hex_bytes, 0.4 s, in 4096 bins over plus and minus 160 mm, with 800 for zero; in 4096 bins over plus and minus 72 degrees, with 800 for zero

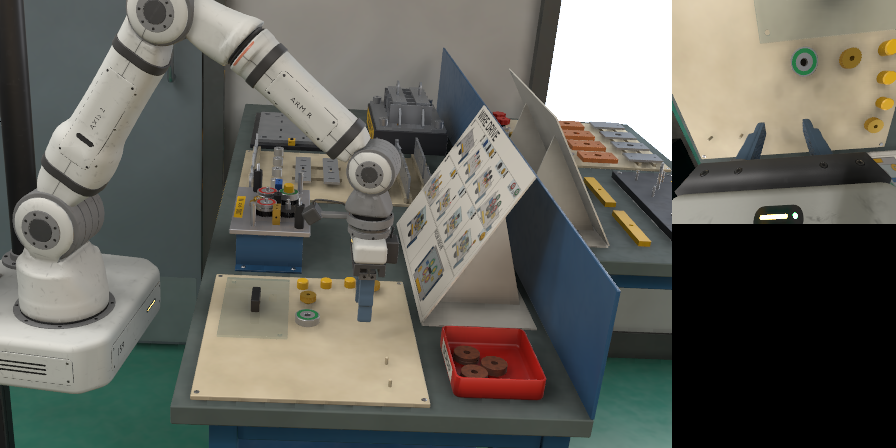R 81 631 1211, 0 100 0, -3 0 100, 52. Base. Camera 685, 2 38 92, 100 -6 0

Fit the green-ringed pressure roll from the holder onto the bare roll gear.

B2B94E81A80080080085F800800800
